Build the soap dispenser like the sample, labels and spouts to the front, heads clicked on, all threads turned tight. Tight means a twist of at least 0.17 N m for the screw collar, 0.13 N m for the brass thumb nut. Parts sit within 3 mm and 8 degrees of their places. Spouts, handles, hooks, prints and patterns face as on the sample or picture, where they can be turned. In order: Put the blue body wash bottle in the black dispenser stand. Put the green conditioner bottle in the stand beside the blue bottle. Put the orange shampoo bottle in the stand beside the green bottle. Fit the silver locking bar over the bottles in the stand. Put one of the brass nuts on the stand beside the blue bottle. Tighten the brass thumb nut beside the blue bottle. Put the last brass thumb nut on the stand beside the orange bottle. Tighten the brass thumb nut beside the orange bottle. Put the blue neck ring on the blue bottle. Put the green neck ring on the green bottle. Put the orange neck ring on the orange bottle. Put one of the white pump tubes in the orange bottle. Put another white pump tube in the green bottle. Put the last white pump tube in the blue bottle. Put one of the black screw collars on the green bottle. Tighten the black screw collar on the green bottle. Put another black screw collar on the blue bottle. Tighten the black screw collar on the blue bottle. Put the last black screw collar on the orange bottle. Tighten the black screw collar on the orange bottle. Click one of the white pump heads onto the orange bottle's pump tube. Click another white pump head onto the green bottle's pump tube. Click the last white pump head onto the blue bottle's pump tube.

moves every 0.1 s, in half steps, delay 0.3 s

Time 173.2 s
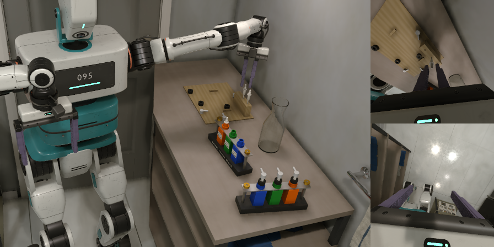C535 R426707489500600500413500450128e353651472 L589739660494595470598501482023e553662618

L501500498500500500485
hold
hold
hold
hold
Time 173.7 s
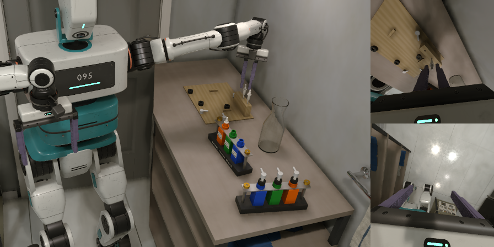C535 R426707489500600500413500450128e353651472 L589740660494595470598501482023e553662618

hold
hold
L500500500500500500497
hold
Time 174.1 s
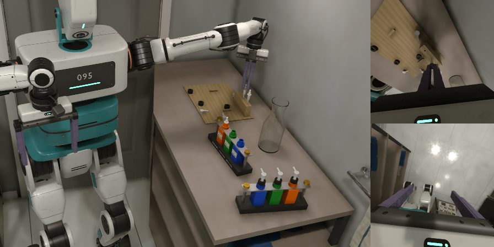C535 R426707489500600500413500450128e353651472 L589740660494595470598501482007e553662618

hold
L500486500
L500468500
L500444500
L498422499
L490414492e489460488
L474418483e482436479
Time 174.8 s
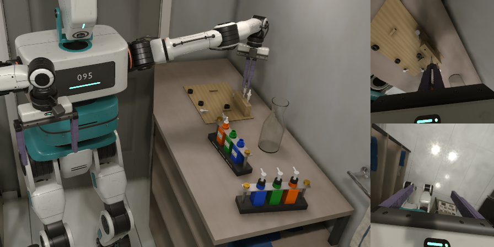C535 R426707489500600500413500450128e353651472 L589733660494595470598501482007e553660617

L450442466e479430451
L428470450500498500500e481440424
L422482438
L424482430499498502500
